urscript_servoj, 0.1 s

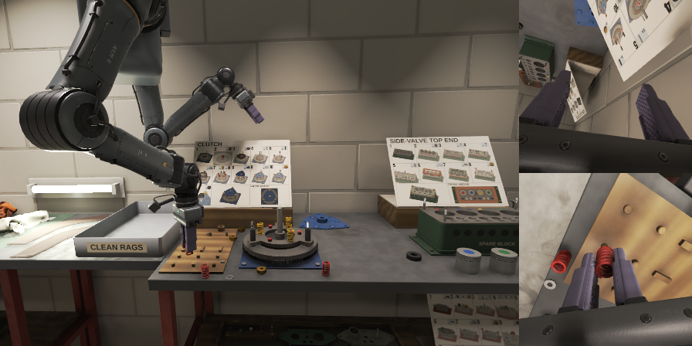R joints -28 31 -44 111 -1 -71 37, 123 -142 69, 0 0 -100, -27 96 0, 21. L joints 1 6 -18 135 11 -97 -4, 460 148 432, 59 -14 -79, 23 97 0, 76. Torso joints 671. Base. Camera 42 -947 419, 35 92 -18, 93 -36 -2
servoj([-0.4829, 0.5389, -0.7651, 1.9389, -0.0227, -1.2330, 0.6468]) # right
rq_move(199) # right
servoj([0.0116, 0.0985, -0.3156, 2.3647, 0.1999, -1.6959, -0.0726]) # left
rq_move(49) # left
set_torso([0.671])
set_base([0.000, 0.000, 0.0000])

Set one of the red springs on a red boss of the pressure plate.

servoj([-0.4554, 0.4157, -0.6324, 1.9396, -0.1416, -1.3344, 0.6005]) # right
rq_move(255) # right
set_base([0.000, 0.000, -0.0004])
